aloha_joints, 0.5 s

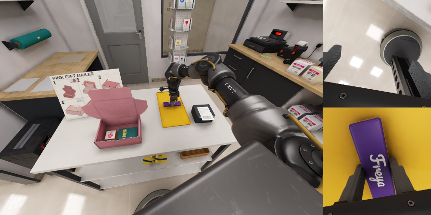R joints 92 26 -126 55 -61 21 -127, 645 -377 22, 0 0 -100, 94 -34 0, 39. L joints -9 137 26 119 -72 45 142, 380 412 387, 0 0 -100, 0 -100 0, 110. Torso joints 754. Base. Head -26 46. Camera 123 -35 612, 63 -30 -72, -43 -90 0
[-0.156, 2.399, 0.450, 2.080, -1.249, 0.788, 2.479, 1.00, 1.614, 0.462, -2.206, 0.956, -1.067, 0.373, -2.217, 0.35, 0.754, 0.000, 0.000, 0.000, -0.449, 0.798]

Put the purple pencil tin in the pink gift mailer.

[-0.158, 2.399, 0.450, 2.078, -1.248, 0.787, 2.478, 1.00, 1.753, 0.586, -2.070, 1.466, -1.188, 0.191, -1.917, 0.27, 0.754, 0.000, 0.000, 0.001, -0.448, 0.798]
